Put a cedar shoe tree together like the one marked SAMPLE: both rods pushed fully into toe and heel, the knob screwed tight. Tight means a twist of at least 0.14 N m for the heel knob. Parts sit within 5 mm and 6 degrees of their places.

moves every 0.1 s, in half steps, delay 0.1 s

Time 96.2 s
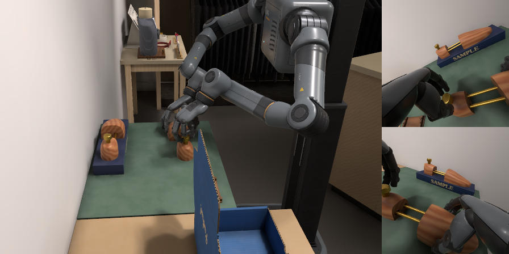C528 R489672567508591459401501484076t517501624i528593625m506594625r483593621e528596673 L496657525500600500588500547029t517476623i526430625m506430625r487460567e580612470

Ri503480500m499489499r495496500 Lt501490498i500505499m500504499r500500499
Ri503480500m499489499r495495500 Lt500502500i500501500m500501500r500500501
Ri503481500m499489499r495495500 Lt501489497i499507498m500506498r500500499
Ri503481500m499489499r495495500 L502500501t502477492i499513496m500513495r500500497
Ri503481500m499489499r495495501 L500500500500524500500t504468487i499517494m500516493e505472476
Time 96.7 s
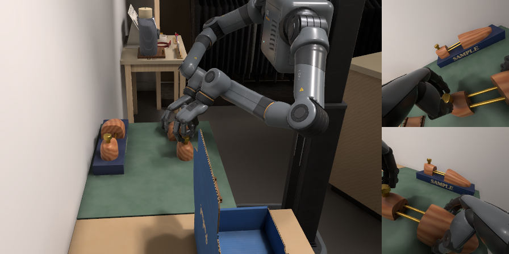C528 R489672567508591459401501484076t517501624i528593625m506594625r483592621e528596673 L496657525500600500588500547019t517472623i525436625m506436625r487460567e580612470

Ri503481500m499489499r495495501 L498500499500558500500r500500497
Ri503481501m499489500r495495501 L498502499501576498500m500516493r500500497
Ri503481501m499489500r495496500 L498500499502580499500
Ri503480500m499489499r495496500 L498500499502582501500r500500497e499406454
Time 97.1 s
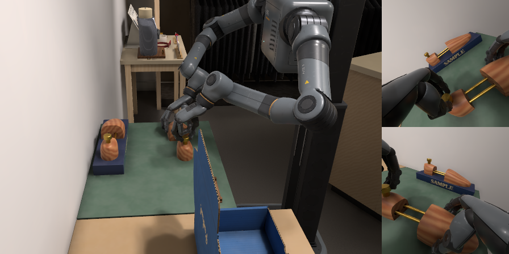C528 R489672567508591459401501484076t517501624i528593625m506594625r483593621e528596673 L496657525500600499599500514016t516470623i525438624m506437624r487460562e582602463

Ri503480500m499488499r495496500 L498502499502582501500
Ri503480500m499488499r495495500 L498502499502582499500t504469487r500499497
Ri503481500m499489499r495495500 L500502500501582498500
Ri503481500m499489499r495495500 L498500499502574501500
